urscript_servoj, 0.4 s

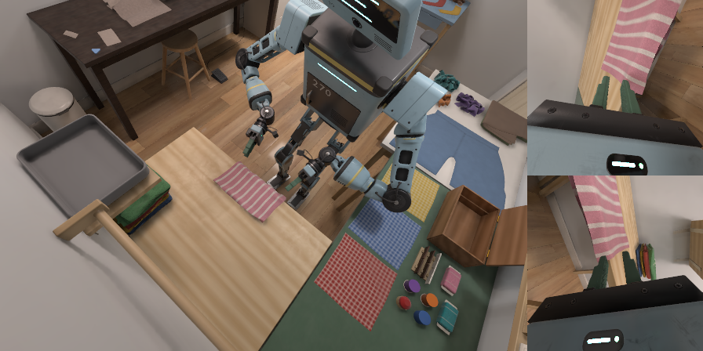R joints 32 46 -67 121 -50 -49 1, 418 -136 794, 91 30 -29, 30 2 95, 27. L joints 51 40 -85 127 -34 -78 7, 414 116 818, 90 -12 -41, -42 -13 -90, 21. Torso joints 440. Base. Camera 879 252 1709, -42 -24 -87, -70 70 14
servoj([0.5603, 0.8011, -1.1669, 2.1064, -0.8644, -0.8577, 0.0249]) # right
rq_move(193) # right
servoj([0.8865, 0.7033, -1.4865, 2.2127, -0.6009, -1.3660, 0.1175]) # left
rq_move(206) # left
set_torso([0.440])
set_base([0.000, 0.000, 0.0000])

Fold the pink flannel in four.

servoj([0.4744, 0.7294, -1.1802, 1.9212, -1.3570, -0.8819, 0.3370]) # right
rq_move(183) # right
servoj([0.9099, 0.5174, -1.3304, 2.2223, -0.3451, -1.5780, 0.1316]) # left
